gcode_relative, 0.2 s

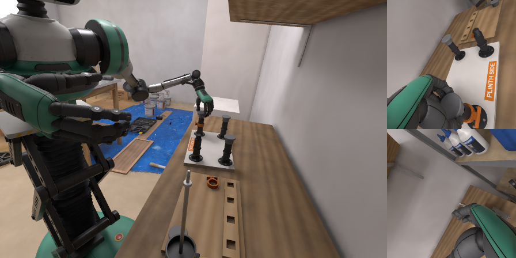R 459 -53 410, 17 99 -3, 91 -17 -39, 96, tips 15 -12 123, 21 106 124, 4 106 125, -13 107 122, -28 104 102. L 227 627 147, 1 0 -100, -96 28 -1, 32, tips 17 -22 124, 22 -71 125, 4 -69 125, -12 -64 121, -27 -66 109. Base. Camera 748 -215 503, -51 75 -42, 80 59 9

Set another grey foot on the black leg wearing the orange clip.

T2 G91 G1 X0.5 Y-0.2 Z0.7 A0.3 B-0.4 C-18.1 S17.1
